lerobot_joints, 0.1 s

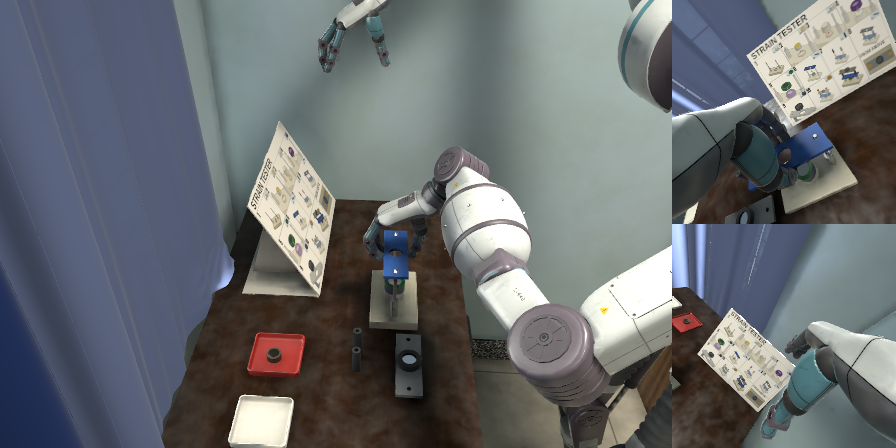R joints -4 146 -36 109 33 17 101, 529 -626 469, 0 0 -100, 100 0 0, 119, tips 21 -14 152, 30 130 154, 6 130 155. L joints 63 5 -86 103 17 -91 79, 505 -276 160, 2 -1 -100, -97 23 -2, 49, tips 21 -23 153, 34 -92 155, 9 -93 155. Torso joints 560. Base. Camera 786 710 976, -12 -80 -59, -99 16 -2
{"right_j1.pos": -3.8, "right_j2.pos": 146.0, "right_j3.pos": -36.1, "right_j4.pos": 108.6, "right_j5.pos": 33.0, "right_j6.pos": 16.8, "right_j7.pos": 100.7, "right_grip.pos": 100, "right_thumb_x.pos": 21.3, "right_thumb_y.pos": -13.6, "right_thumb_z.pos": 151.9, "right_index_x.pos": 29.9, "right_index_y.pos": 129.6, "right_index_z.pos": 153.6, "right_middle_x.pos": 5.7, "right_middle_y.pos": 130.3, "right_middle_z.pos": 154.5, "left_j1.pos": 62.8, "left_j2.pos": 4.7, "left_j3.pos": -86.4, "left_j4.pos": 102.9, "left_j5.pos": 17.3, "left_j6.pos": -90.5, "left_j7.pos": 78.7, "left_grip.pos": 41, "left_thumb_x.pos": 21.0, "left_thumb_y.pos": -23.2, "left_thumb_z.pos": 153.0, "left_index_x.pos": 33.6, "left_index_y.pos": -92.2, "left_index_z.pos": 154.6, "left_middle_x.pos": 8.6, "left_middle_y.pos": -92.7, "left_middle_z.pos": 154.8, "t1.pos": 560.1, "forward.pos": 0.0, "left.pos": 0.0, "turn_left.pos": 0.0}

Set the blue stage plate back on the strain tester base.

{"right_j1.pos": -3.8, "right_j2.pos": 146.0, "right_j3.pos": -36.1, "right_j4.pos": 108.6, "right_j5.pos": 33.0, "right_j6.pos": 16.8, "right_j7.pos": 100.7, "right_grip.pos": 100, "right_thumb_x.pos": 21.2, "right_thumb_y.pos": -13.5, "right_thumb_z.pos": 151.9, "right_index_x.pos": 30.0, "right_index_y.pos": 129.5, "right_index_z.pos": 153.6, "right_middle_x.pos": 5.7, "right_middle_y.pos": 130.2, "right_middle_z.pos": 154.5, "left_j1.pos": 62.4, "left_j2.pos": 4.7, "left_j3.pos": -86.6, "left_j4.pos": 102.5, "left_j5.pos": 16.9, "left_j6.pos": -90.1, "left_j7.pos": 78.7, "left_grip.pos": 29, "left_thumb_x.pos": 22.1, "left_thumb_y.pos": -39.5, "left_thumb_z.pos": 150.5, "left_index_x.pos": 32.6, "left_index_y.pos": -83.9, "left_index_z.pos": 153.3, "left_middle_x.pos": 9.1, "left_middle_y.pos": -85.2, "left_middle_z.pos": 153.2, "t1.pos": 560.1, "forward.pos": 0.0, "left.pos": 0.2, "turn_left.pos": 0.0}
